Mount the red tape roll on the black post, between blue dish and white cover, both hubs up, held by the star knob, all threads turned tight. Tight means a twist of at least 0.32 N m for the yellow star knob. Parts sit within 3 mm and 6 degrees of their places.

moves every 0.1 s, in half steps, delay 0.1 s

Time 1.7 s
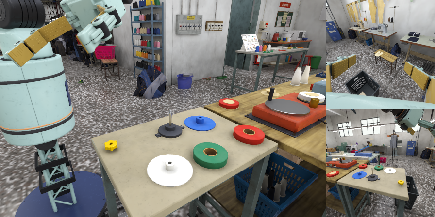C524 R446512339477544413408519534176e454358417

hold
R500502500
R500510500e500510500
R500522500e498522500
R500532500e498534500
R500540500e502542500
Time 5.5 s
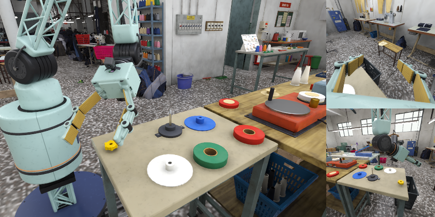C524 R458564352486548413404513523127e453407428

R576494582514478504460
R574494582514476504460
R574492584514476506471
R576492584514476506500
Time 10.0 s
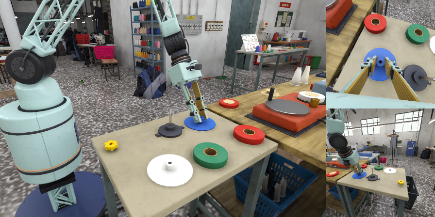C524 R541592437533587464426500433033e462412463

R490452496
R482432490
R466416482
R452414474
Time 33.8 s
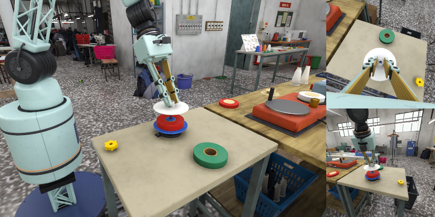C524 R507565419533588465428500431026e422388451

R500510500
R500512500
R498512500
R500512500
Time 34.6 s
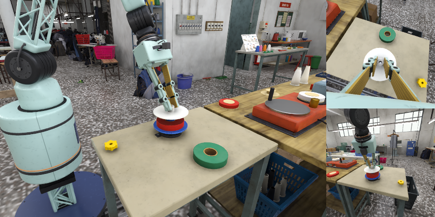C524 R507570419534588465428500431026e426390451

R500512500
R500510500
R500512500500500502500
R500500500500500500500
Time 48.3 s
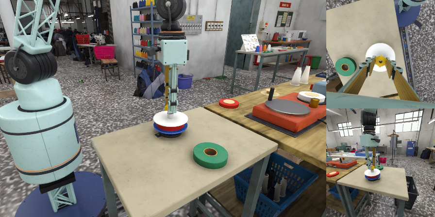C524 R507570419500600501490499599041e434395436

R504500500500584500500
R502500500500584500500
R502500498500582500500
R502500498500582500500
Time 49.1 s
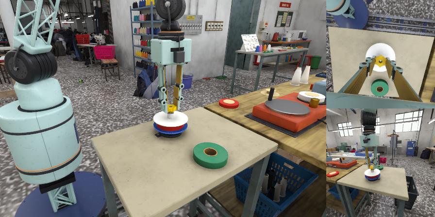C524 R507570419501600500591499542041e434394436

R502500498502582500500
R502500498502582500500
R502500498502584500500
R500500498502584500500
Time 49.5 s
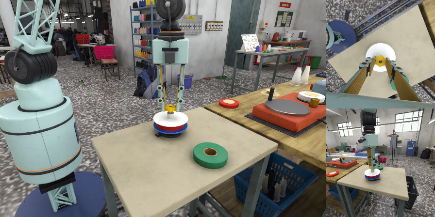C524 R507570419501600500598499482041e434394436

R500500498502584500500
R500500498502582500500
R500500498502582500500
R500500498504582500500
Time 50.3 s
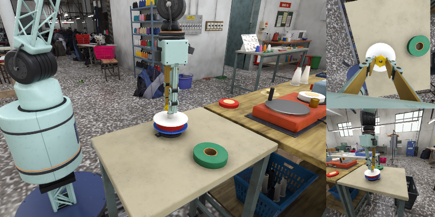C524 R507571419500600499518499402041e435395436

R500500500502522500500
R500500498502504500500
R500500500500492500500
R500500500500482500500
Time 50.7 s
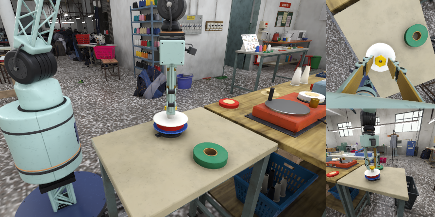C524 R507571419500600500498500400058e435395436

R500500502500472500500
R500500500500454500500
R500500500500434500500
R500500500500422500500
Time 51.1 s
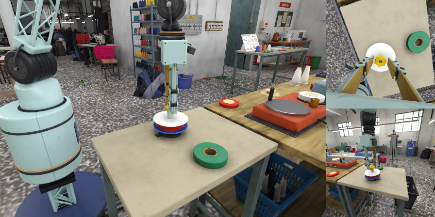C524 R507571419500600500520500402058e435395436

R498500500500418500500
R500500500500418500500
R500500500500418500500
R500500500500416500500
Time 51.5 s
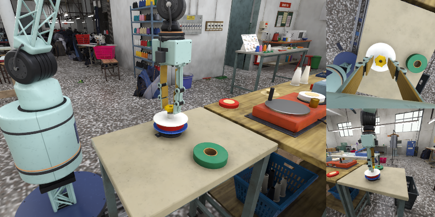C524 R507571419500600500571500430058e435395436

R500500500500416500500
R500500500500418500500
R500500500500418500500
R500500500500418500500
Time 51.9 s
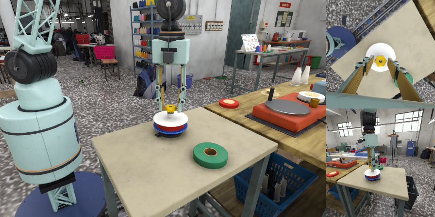C524 R507571419500600500599500485058e434395436

R500500500500418500500
R500500500500416500500
R500500500500416500500
R500500500500416500500
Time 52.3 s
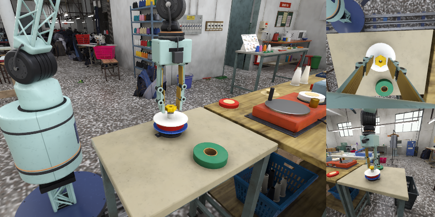C524 R507571419501600500589500545058e434395436

R500500500500418500500
R500500500500418500500
R500500500500416500500
R500500500500416500500
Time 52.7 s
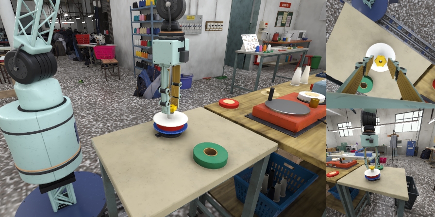C524 R507571419500600500547499588058e434395436

R500500500498418500500
R500500500498418500500
R500500500500416500500
R500500500500416500500
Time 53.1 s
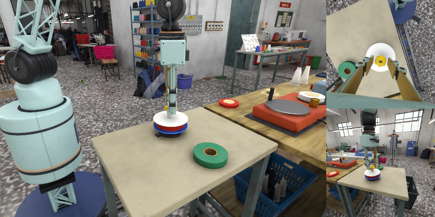C524 R507571419500600500487500599058e435395436

R500500500500418500500
R500500500500418500500
R500500500500416500500
R500500500500418500500
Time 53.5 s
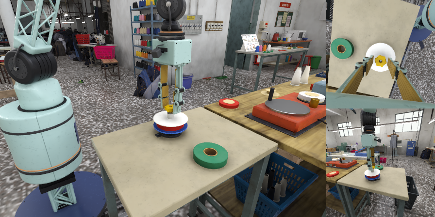C524 R507571419500600500431500573058e435395436

R500500500500418500500
R500500500500418500500
R500500500500416500500
R500500500500416500500
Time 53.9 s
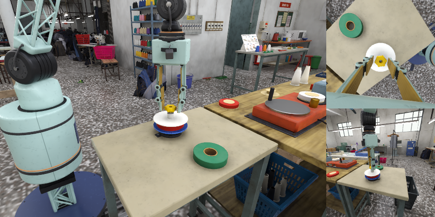C524 R507571419500600500402500520058e435395436

R500500500500420500500
R500500500500436500500
R500500500500452500479
R500500500500472500500
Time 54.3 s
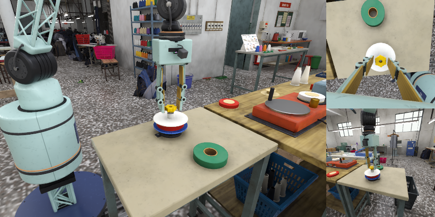C524 R507571419500600500407500464058e435395436

R500500500500486500500
hold
hold
hold
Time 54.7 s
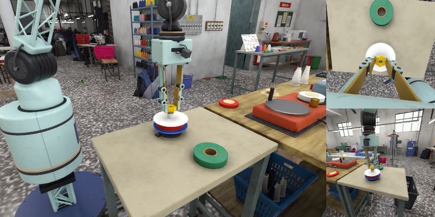C524 R507571419500600500413500451041e435395436

R500500500500500500494
hold
hold
R502500500500518500500
R500500500500538500500
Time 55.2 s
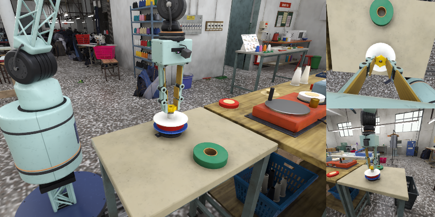C524 R507571419500600500413500451041e435395436

R500500500500560500500
R500500500500576500500
R502500500500582500500
R502500500500582500500
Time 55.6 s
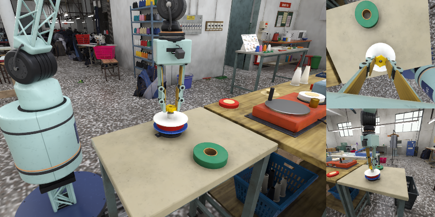C524 R507571419500600500401500490041e435395436

R502500500500584500500
R502500500500584500500
R502500500500582500500
R502500500500582500500
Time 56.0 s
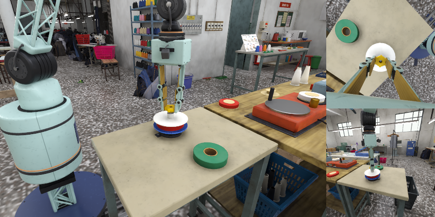C524 R507571419500600500413500549041e435395436

R502500500500584500500
R502500500500584500500
R502500500500582500500
R502500500500584500500
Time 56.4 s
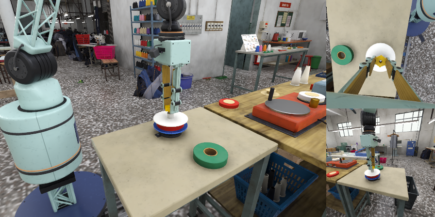C524 R507571419500600500458500591041e435395436

R502500500500584500500
R502500500500584500500
R502500500500582500500
R502500500500582500500
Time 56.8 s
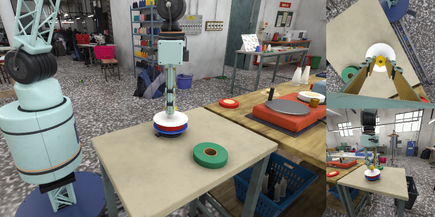C524 R507571419500600500519500598041e435395436

R502500500500584500500
R502500500500584500500
R502500500500584500500
R502500500500584500500
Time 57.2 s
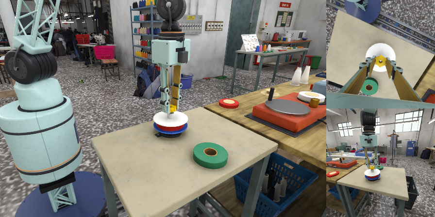C524 R507571419500600500572500569041e435395436

R502500500500582500500
R502500500500582500500
R502500500500584500500
R502500500500584500500
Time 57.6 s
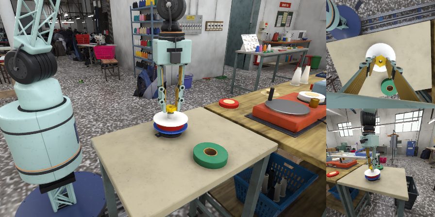C524 R507571419500600500599500514041e435395436

R502500500500584500500
R502500500500584500500
R502500500500584500500
R500500500500584500500
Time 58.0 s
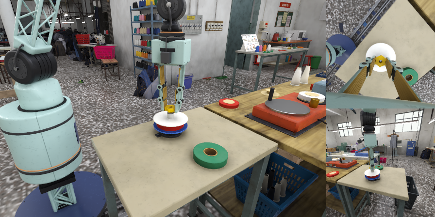C524 R507571419500600500589500454041e435395436

R500500500500582500500
R500500500500582500500
R500500500500582500500
R500500500500574500500
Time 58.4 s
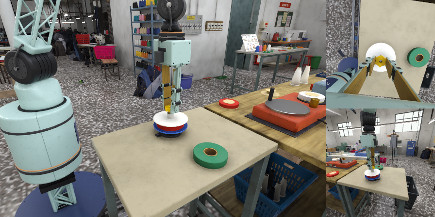C524 R507571419500600500545500411041e435395436

R500500500500562500517
R500500500500544500500
R500500500500526500500
R500498500500508500500
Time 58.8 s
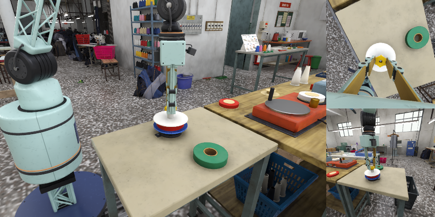C524 R507571419500600500500500400052e435395436

R500500500500496500500
R500500500500484500500
R500500500500474500500
R500500500500456500500
